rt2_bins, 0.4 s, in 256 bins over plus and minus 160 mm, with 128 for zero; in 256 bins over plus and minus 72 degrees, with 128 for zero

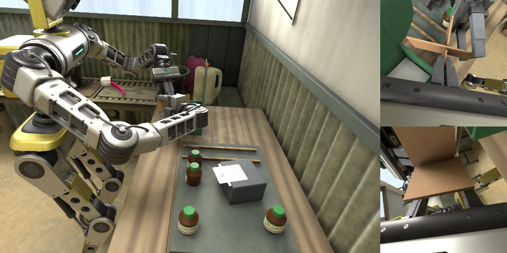R 385 -7 166, -58 79 -20, 7 -19 -98, 59. L 422 48 180, 25 -68 -69, -93 -36 1, 2. Base. Camera 403 -837 581, 10 85 -52, 100 -8 5

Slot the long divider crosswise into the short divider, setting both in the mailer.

0 127 128 127 128 128 128 69 128 128 128 128 128 128 255 128 128 128
